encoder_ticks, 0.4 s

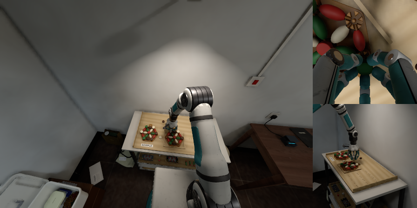R joints -12 50 102 0 28 18, 569 113 75, 0 0 -100, 99 -11 0, 22, tips 0 -19 146, 18 -6 145, 11 16 145, -11 15 145, -18 -6 145. Torso joints 785. Base. Camera 24 196 954, 70 7 -71, 10 -99 0
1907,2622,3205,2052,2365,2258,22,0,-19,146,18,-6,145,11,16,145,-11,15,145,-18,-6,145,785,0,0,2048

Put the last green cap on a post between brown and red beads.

1911,2621,3207,2050,2366,2258,8,0,-15,143,11,-4,142,7,10,142,-6,9,142,-11,-4,142,785,0,0,2048
